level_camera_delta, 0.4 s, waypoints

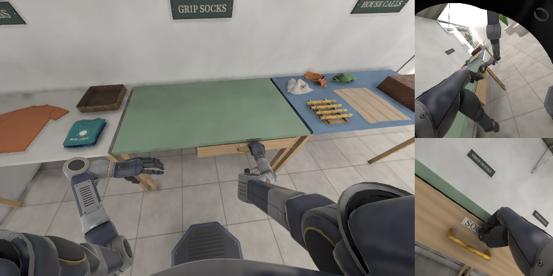R 277 745 512, -10 64 76, -8 -77 64, 0, tips 14 41 124, 22 51 126, 4 49 124, -12 51 122, -27 53 109. L -248 573 235, 41 91 11, -88 42 -22, 96, tips 15 18 120, 21 -108 123, 4 -112 122, -12 -113 118, -28 -110 98. Base. Camera 1491, 0 79 61, 100 0 0

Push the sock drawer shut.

R500500504500500500500t501503499i500497499m500502501r500500500l500500500 L500500500500500500500t500500500i500496497m500500500r500500500l500500500 B500500500
